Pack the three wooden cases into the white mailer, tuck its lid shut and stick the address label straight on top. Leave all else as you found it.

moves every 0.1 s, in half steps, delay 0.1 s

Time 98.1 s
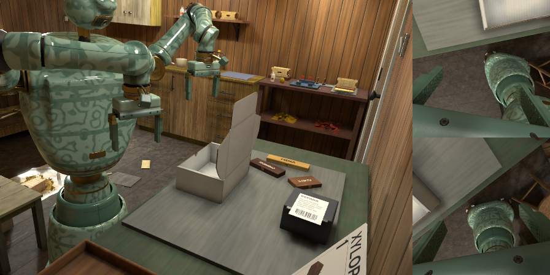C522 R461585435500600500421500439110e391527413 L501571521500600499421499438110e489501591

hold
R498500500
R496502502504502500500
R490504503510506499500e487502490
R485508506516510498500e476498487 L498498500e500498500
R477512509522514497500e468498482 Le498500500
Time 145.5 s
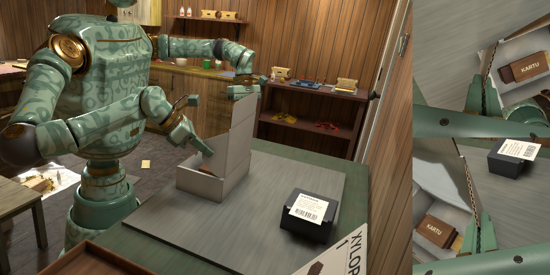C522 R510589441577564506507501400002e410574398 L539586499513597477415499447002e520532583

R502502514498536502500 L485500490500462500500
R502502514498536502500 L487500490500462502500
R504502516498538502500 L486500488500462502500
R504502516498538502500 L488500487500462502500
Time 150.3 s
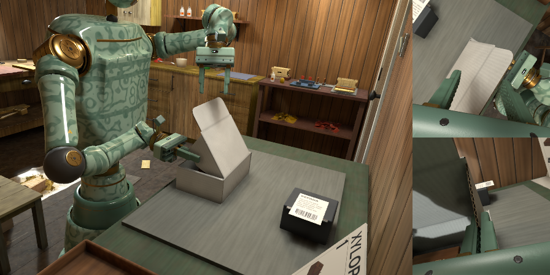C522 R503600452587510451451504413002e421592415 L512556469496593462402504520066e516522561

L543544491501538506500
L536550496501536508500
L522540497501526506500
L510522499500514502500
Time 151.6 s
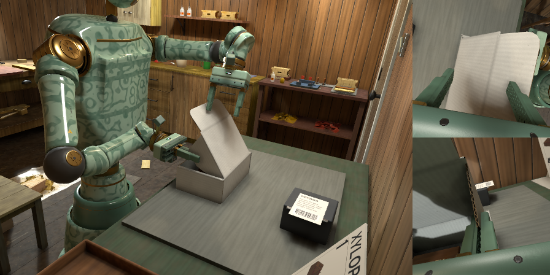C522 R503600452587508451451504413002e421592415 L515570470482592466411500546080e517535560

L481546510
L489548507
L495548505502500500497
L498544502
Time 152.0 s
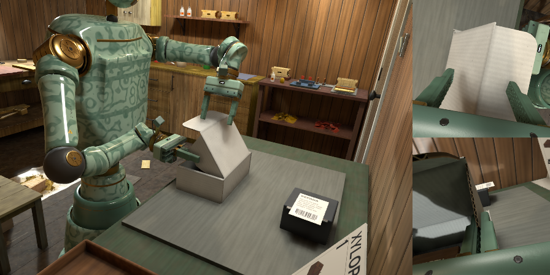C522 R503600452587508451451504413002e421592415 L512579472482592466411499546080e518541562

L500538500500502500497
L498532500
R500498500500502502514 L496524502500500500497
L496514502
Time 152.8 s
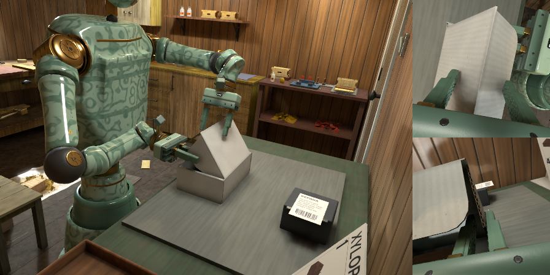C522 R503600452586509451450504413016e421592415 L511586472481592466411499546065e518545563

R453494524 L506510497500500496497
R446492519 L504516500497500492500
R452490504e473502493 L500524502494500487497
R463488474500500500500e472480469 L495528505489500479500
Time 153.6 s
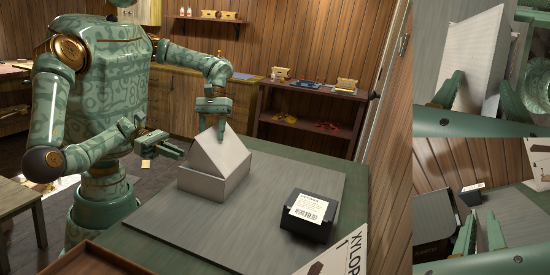C522 R489596448587510451450504413016e410589409 L510594473502590456414524544055e518552570

R500498498 L492510503
hold
hold
L500498500500500500500
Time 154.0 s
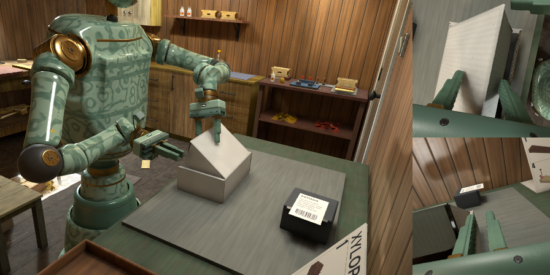C522 R489596447586510451450504413016e410589409 L509596474508588453415531543055e518553571

hold
hold
L498500500
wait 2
L494510503495500491500
L491522505489500479500
L487532508487500475500
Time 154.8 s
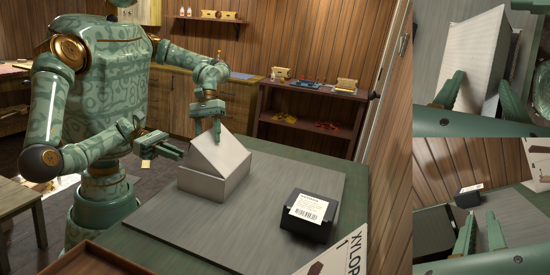C522 R489596447586510451450504413016e410589409 L508597474512586451417536542054e517556572

L485534508489500477518
L479536511497500490500
L471538514503500506528
L470536516508498517500
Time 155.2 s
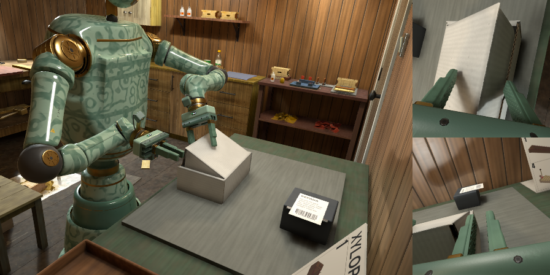C522 R489596447586510451450504413016e410589409 L505604476522581446421547540085e515562575

L471532514513498525500
L479526511513500527500
L489520505511500525500
L494516503508500517500
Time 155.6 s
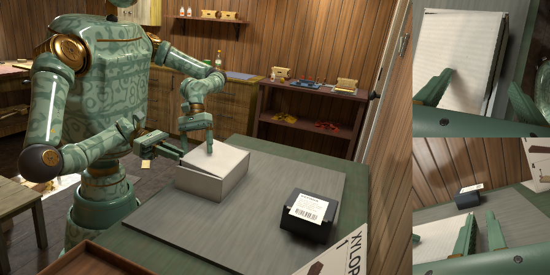C522 R489596447586510451450504413016e410589409 L500610478509588452415532542085e515563574

L496514502
L498510502
L498506502502500502500
hold
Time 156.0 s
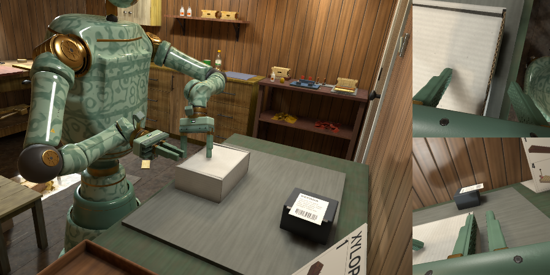C522 R489596447586510451450504413016e410589409 L500611478504589454414526543086e515563574

hold
R518500484487496506508 L502480504502500502460
R537500469471490510500 L513458506506500503460
R546500462465488512500 L538446516515498506460
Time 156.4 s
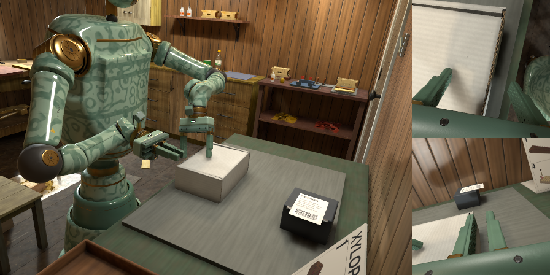C522 R491596445587509452452497412024e411585406 L500609479504590456414525543067e516560574

R544500462465488512500 L560452527523496509472
R546500462465486512500e518446468 L575456537527496511500
R546500462465486510500e518446470 L579458539529498511500
R546502462465486510500e515450476 L581456538531498510500
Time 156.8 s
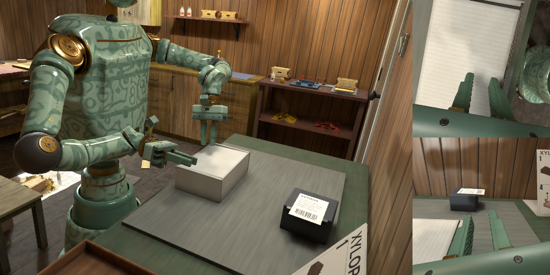C522 R501596437591504459462470413024e415574399 L513599485498596471411512545024e519547573

R546502464465488510500e512456480 L575458535529498511500
R546502464465488510500 L545474523519498506500
R548504466465486508500 L515490510
R548504466465486508500
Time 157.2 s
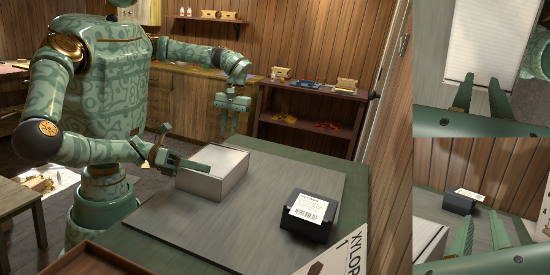C522 R511597429594501467472446420024e417566396 L525593490493599487411499545024e519540569

R548506466465486508500
R550508468465486508500e524470495
R550510468465486508500 L500500500
R551512470465486508500
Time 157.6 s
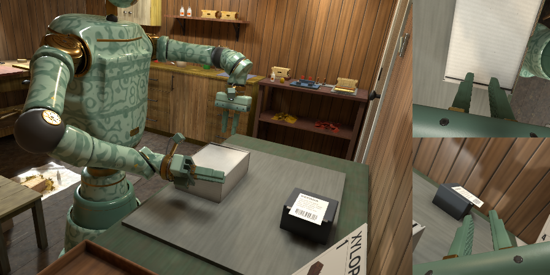C522 R522599422597499477484426435024e422560395 L525592490493599487411500545024e519540569

R551516470465488506500
R551520470465488506500
R550522468465488506500e538488512
R548522466465488506500e540490513
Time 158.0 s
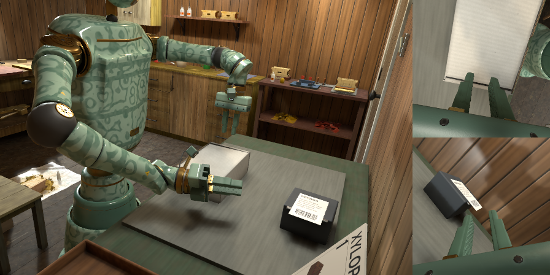C522 R533603416599499486493411455024e429558397 L526592490493599487411500545024e519540569

R548524464463488507500e540496517
R548526464462490505500e543504523
R552524467464490504500
R553520475464490504500
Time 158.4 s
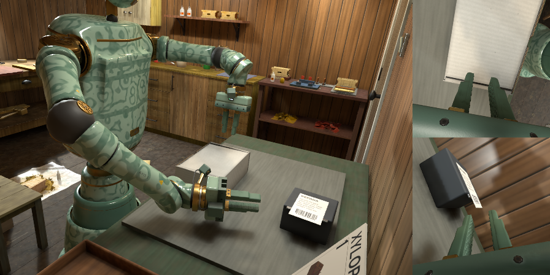C522 R543608408600499495498402481024e438559402 L526592490493599487411500545024e519540569

R552514482468492502500
R533508490480496500500
R512504499
hold
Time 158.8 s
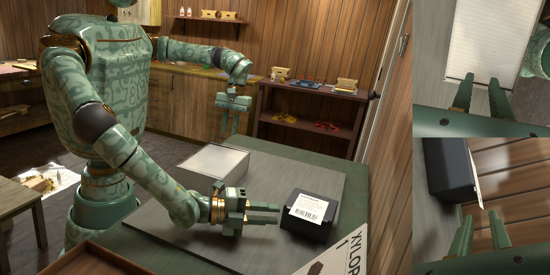C522 R553611404600500500500400500024e444561407 L526593490493599487411500545024e519540569

hold
hold
hold
hold
hold
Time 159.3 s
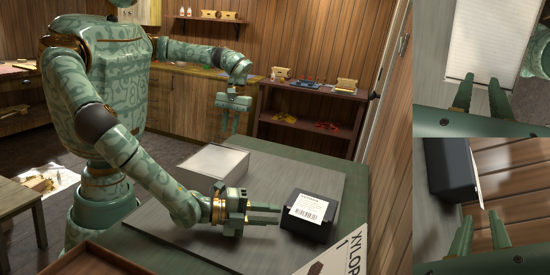C522 R552611405600500499500400499024e444561407 L526592490493599487411500545024e519540569

R498498502
hold
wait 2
R518498500
R536496502
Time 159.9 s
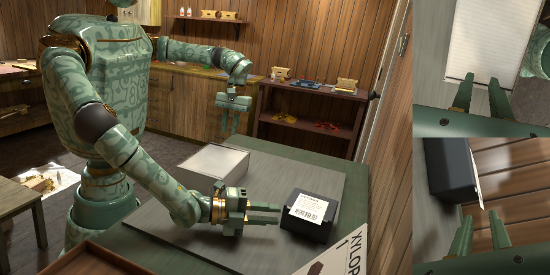C522 R553611405600500499500400499024e445561408 L526592490493599487411500545024e519540569

R543498503
R540498501
R536498500
R532498500
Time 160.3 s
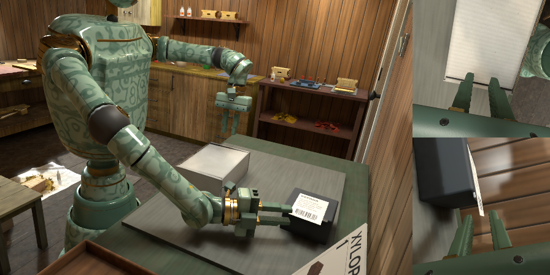C522 R562611405600500500500400499024e452564415 L526592490493599487411500545024e519540569

R520500502
hold
hold
R498498498500500500476
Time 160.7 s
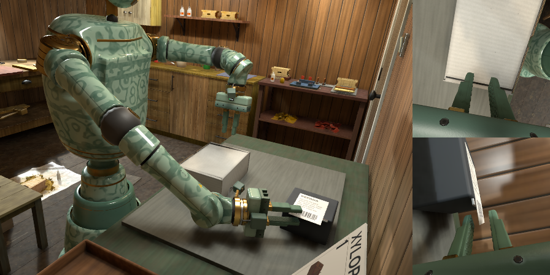C522 R565611405600500500500400499024e454566418 L526592490493599487411500545024e519540569

hold
hold
hold
hold
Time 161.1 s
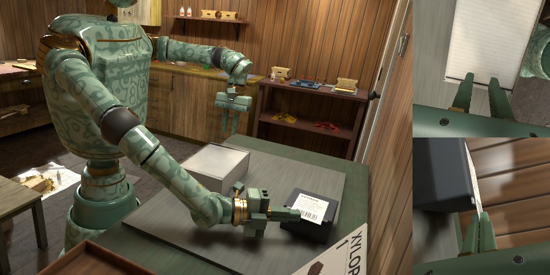C522 R565611405600500500500400499000e454566418 L526592490493599487411500545024e519540569

hold
R500480500
R498458502
R493444509500500500500e485444458
R483446522500498500500
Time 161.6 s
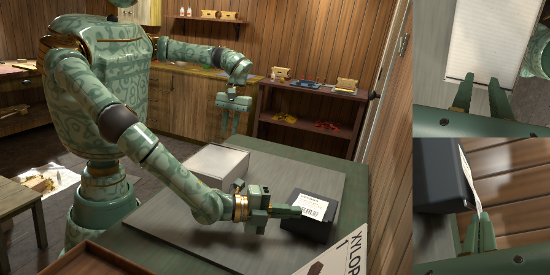C522 R565606405600501500501400499000e452559413 L526593490493599487411500545024e519540569

R461464547498496500500
R442482571496494500500
R427490581494494501500e455476459
R421486580494494501500e457476465
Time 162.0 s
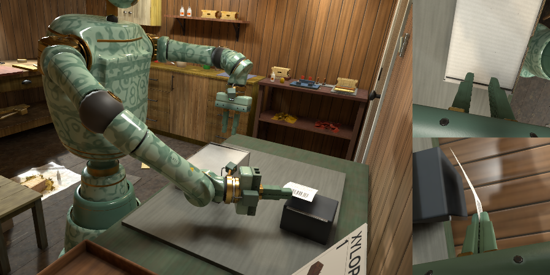C522 R556599416600502502502400501000e444552404 L526593490493599487411500545024e519540569

R418486574496496502500e458480469
R418484572496496502500e458486473
R416484573494496501500e463490476
R416482573494496501500e468494482
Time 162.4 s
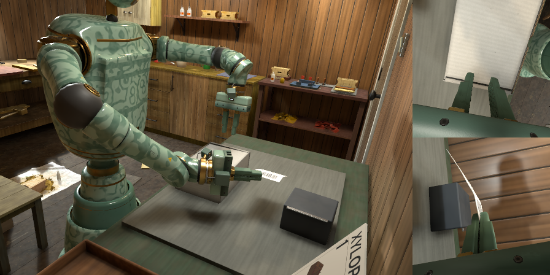C522 R539596431600504505504400505000e436548398 L526592490493599487411500545024e519540569

R418484572494496503500e472498485
R418486574494498503500e479504490
R418490574494500503500e485514496
R420492574494500503500e494518501
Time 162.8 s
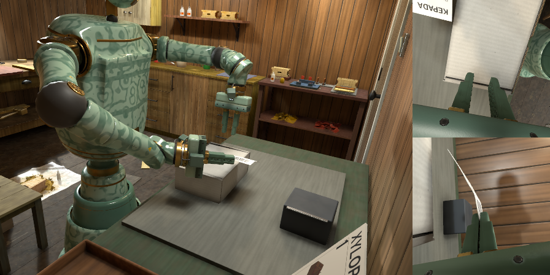C522 R520593448600507506506401510000e431549395 L526592490493599487411500545024e519540569

R424498574494500503500e503530508
R432506569494500501500e510538513
R448520553494500501500
R466530534496500500500
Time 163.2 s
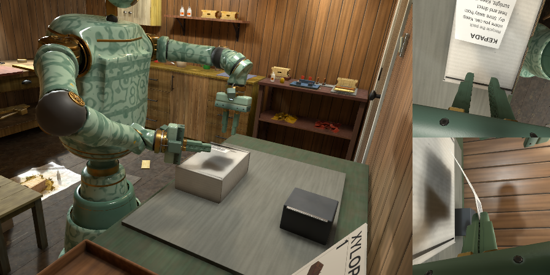C522 R507593461599509505508401513000e432556398 L526592490493599487411500545024e519540569

R482536518
R495536507500500500500
R500536500
R500534500
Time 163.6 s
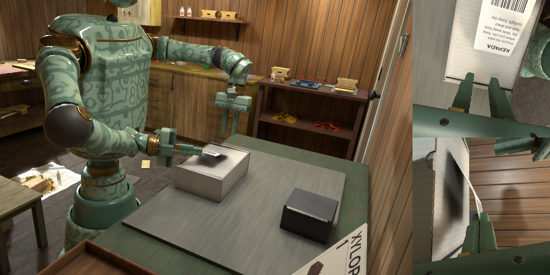C522 R504601464599509505508401514000e432562400 L526592490493599487411500545024e519540569

R498522500
hold
hold
hold
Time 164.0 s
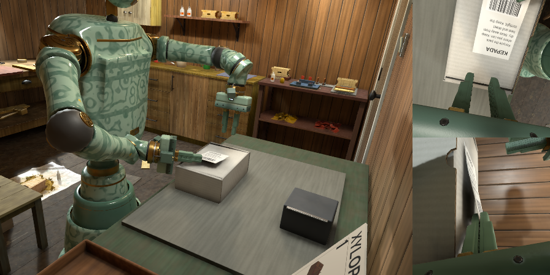C522 R504605464599509505508401514000e432564401 L526592490493599487411500545024e519540569

L484518484
L468536470
L461546460
L463544462
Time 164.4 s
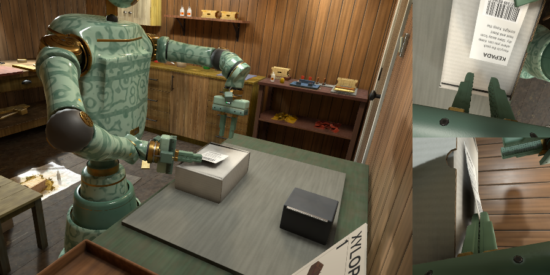C522 R504605464599509505508401514000e432564401 L521597486493599487411500545024e518543565

L473546475
L484544488
R500500502 L494540497
R500500504 L498532500
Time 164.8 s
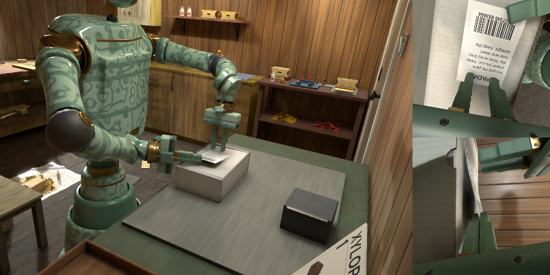C522 R504605464599509505508401514000e432564401 L517607481493599487411500545024e517549561

L500518500
hold
hold
R500496502500500500513
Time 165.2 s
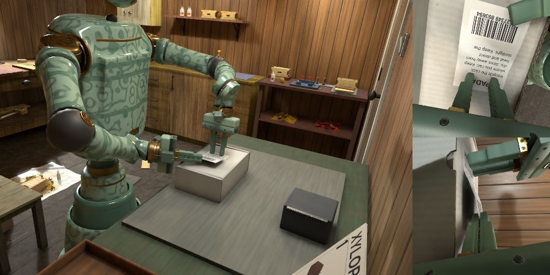C522 R504605464599509505508401514000e433564401 L517609481494599487411500545024e516550561

R498490500
R482488482e484482486
R461488462e452478470 L500510500
R442484441e406480455 L498496498
